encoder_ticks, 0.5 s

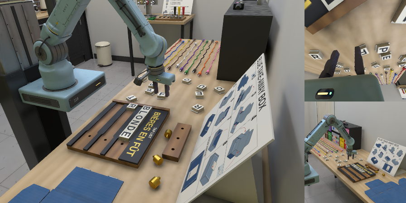R joints 2 39 3 105 -4 41 -93, 569 17 63, 2 10 -100, -97 23 1, 42. Torso joints 511. Base. Camera 868 -736 473, -34 80 -49, 93 38 -4
2076,2491,2084,3245,1998,2512,995,42,511,0,0,2048

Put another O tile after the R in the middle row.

1973,2583,2052,3039,2058,2595,1128,42,511,0,0,2048
